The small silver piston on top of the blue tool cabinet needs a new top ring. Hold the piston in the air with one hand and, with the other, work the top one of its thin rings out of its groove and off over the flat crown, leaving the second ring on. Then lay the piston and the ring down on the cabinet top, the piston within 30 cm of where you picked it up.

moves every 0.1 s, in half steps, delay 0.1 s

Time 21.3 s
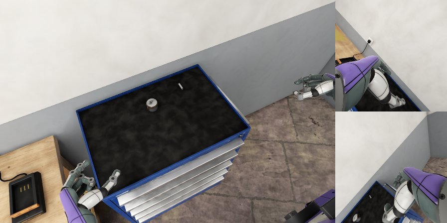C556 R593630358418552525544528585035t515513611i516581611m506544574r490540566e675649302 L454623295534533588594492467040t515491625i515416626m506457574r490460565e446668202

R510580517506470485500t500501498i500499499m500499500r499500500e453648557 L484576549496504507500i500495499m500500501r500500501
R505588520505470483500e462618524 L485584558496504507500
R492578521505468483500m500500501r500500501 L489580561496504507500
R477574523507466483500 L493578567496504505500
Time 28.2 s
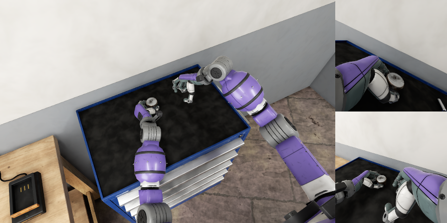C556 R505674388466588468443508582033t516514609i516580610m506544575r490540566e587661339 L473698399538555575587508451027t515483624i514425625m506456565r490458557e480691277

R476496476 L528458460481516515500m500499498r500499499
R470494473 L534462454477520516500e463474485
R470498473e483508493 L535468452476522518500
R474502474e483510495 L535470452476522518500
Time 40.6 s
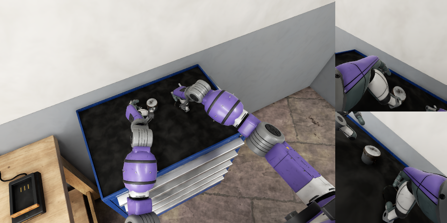C556 R507709404500600500443500582029t516516607i516577608m506545565r490542557e576666334 L467685388538552576588506452045t515495624i515412625m506457574r490460566e471691269

L497492495
hold
hold
R500496500
R500488500
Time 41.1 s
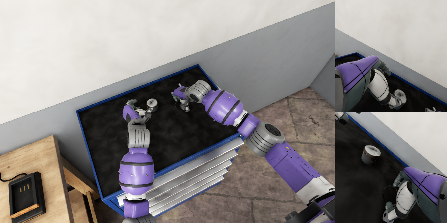C556 R507709404500600500443500582029t516516607i516577608m506545565r490542557e576666334 L466682386538552576588506452045t515495624i515412625m506457574r490460566e470690268

R499482502
R500480500
R500480500
R500480500
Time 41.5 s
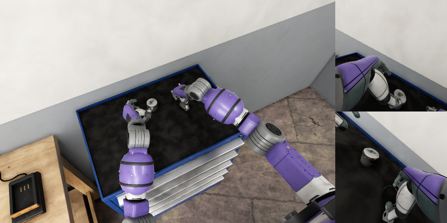C556 R507706404500600500443500582029t516516607i516578608m506545565r490542557e576664334 L466682386539552576588505452045t515495624i515412625m506457574r490460566e470690268

R500488500
hold
hold
hold
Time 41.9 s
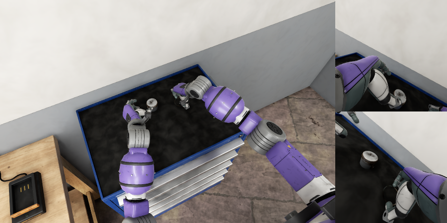C556 R507703404500600500443500582029t516516607i516578608m506545565r490542557e576663335 L466682386539552576588505452045t515495624i515412625m506457574r490460566e470690268

R494502486
R488504470
R485510465
R487516471
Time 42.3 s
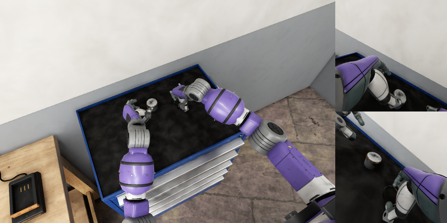C556 R505704399500600500443500582029t516516607i516578608m506545565r490542557e579666335 L466682386539552576588505452045t515495624i515412625m506457574r490460566e470690268

R493520481
R496522491e508504502
R499516498e505496504
R500510500e503496503
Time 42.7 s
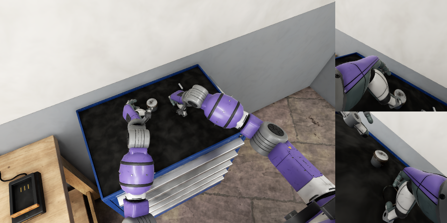C556 R504708397500600500443500582029t516516607i516578608m506545565r490542557e580668335 L466682386539552576588505452045t515495624i515412625m506457574r490460566e470690268

R500506500e502498501
hold
hold
hold
Rt500503499i500497499
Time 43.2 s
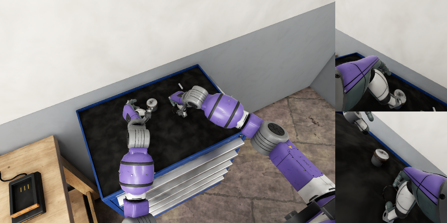C556 R504709397500600500443500582029t516516607i516578608m506545565r490542557e580667336 L466682386539552576588505452045t515495624i515412625m506457574r490460566e470690268

R500500500t500501500i500499500
R500498500t500499500i500501500
R500496500t500498500
R500492500t500497501i500502502
R500488500t499493508i499507509m500499504r500499504
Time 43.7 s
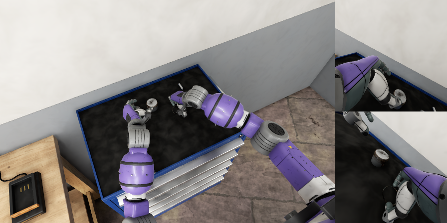C556 R504709397500600500443500582031t516515607i516578608m506545565r490542557e580667336 L466682386539552576588505452045t515495624i515412625m506457574r490460566e470690268

R500480500t499494509i499504508m500500506r500499505
R501472498498500501500i499504505m500500506r500499506
R503458497497500503500m500500505r500499505
R509448492496500507500m500499504
